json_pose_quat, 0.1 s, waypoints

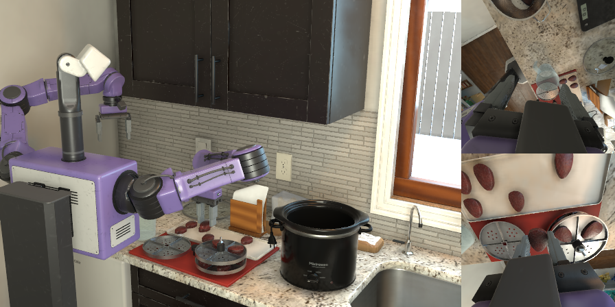R 448 -208 1035, 1 0 -100, -7 -100 0, 38. L 481 202 1276, 0 0 -100, 77 -64 0, 94. Base. Camera -1099 -1089 1780, 86 44 -27, 46 -89 1
{"right": {"position": [0.448, -0.208, 1.035], "rotation": [0.002, -0.999, 0.036, -0.005], "gripper": 0.038}, "left": {"position": [0.481, 0.202, 1.276], "rotation": [0.001, -0.906, -0.423, 0.001], "gripper": 0.094}, "base": [0.000, 0.000, 0.000]}

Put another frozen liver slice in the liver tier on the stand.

{"right": {"position": [0.401, -0.260, 1.056], "rotation": [0.001, -1.000, 0.031, 0.001], "gripper": 0.035}, "left": {"position": [0.481, 0.203, 1.277], "rotation": [0.001, -0.906, -0.423, 0.000]}}
